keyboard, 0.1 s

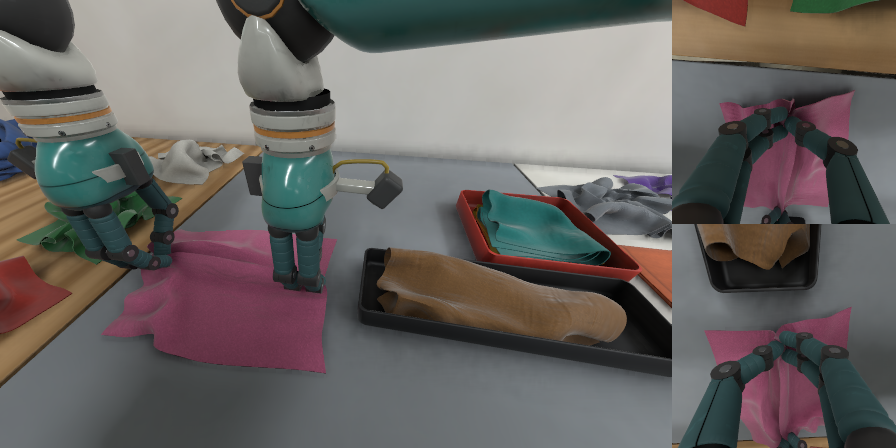R -30 212 180, 0 100 -2, -16 -2 -99, 0, tips 0 -9 145, 12 3 146, -12 4 147. L -223 212 210, 0 100 -2, 15 2 99, 0, tips 0 10 145, 12 -4 147, -12 -2 147. Base. Head 12 38. Camera 249, 0 62 79, 100 0 0

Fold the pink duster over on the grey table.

R> d1 r5 s1 L> d1 r5
